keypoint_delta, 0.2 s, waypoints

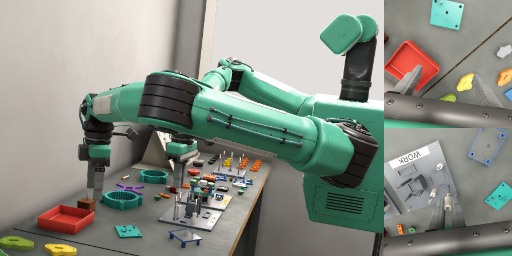R 1 372 1336, 1 100 1, -41 1 -91, 11. L -211 366 1171, 0 100 0, 35 0 -94, 90. Base. Camera 493, 2 15 99, 99 -10 0

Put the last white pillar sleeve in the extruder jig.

R500505501497500496501500504 L500500500500500500500500500 B500500500
